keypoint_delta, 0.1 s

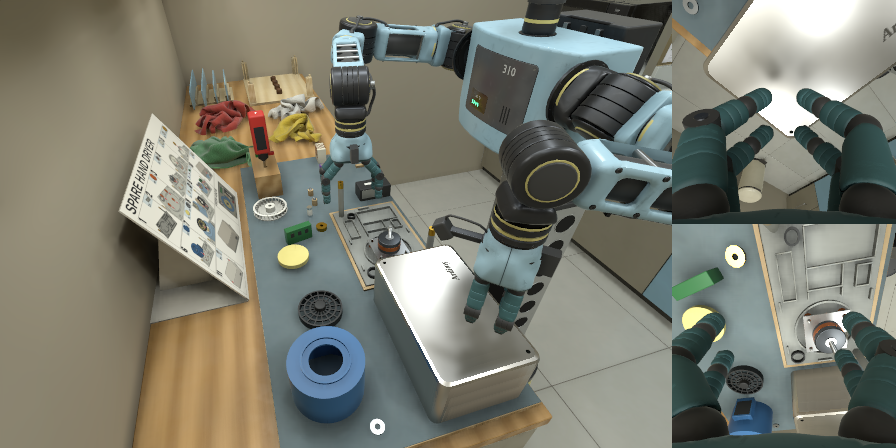R 20 426 658, 1 100 -2, 99 0 12, 95, tips 19 -55 131, 19 55 131, -19 55 131, -19 -55 131. L 194 397 311, 0 100 0, 50 0 87, 19, tips 19 18 131, 19 -18 131, -19 -17 131, -19 17 131. Base. Camera 1440, -2 62 79, 100 3 0

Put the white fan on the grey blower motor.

R440498538494500509505501485t500500500i500500500m500500500r500500500 L500500500498500496503500503t500500500i500500500m500500500r500500500 B500500500
